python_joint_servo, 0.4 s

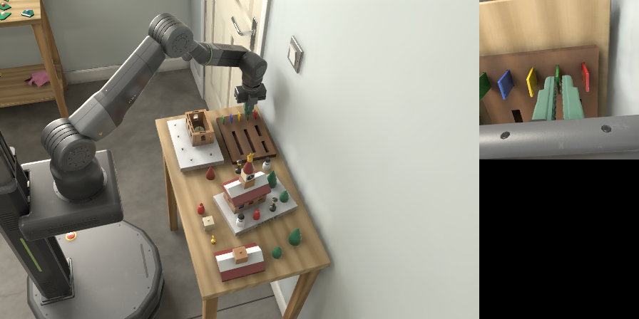R joints -24 66 51 0 63 -64, 699 217 56, 0 0 -100, 100 -2 0, 7. Torso joints 471. Base. Camera 210 -938 1273, 24 59 -77, 95 -30 7
arm.servo_j([-0.424, 1.156, 0.891, -0.001, 1.098, -1.122])
arm.gripper.move(0.007)
torso.move(0.471)
base.move(0.000, 0.000, 0.000)

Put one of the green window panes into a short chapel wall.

arm.servo_j([-0.423, 1.151, 0.897, 0.005, 1.092, -1.126])
arm.gripper.move(0.004)
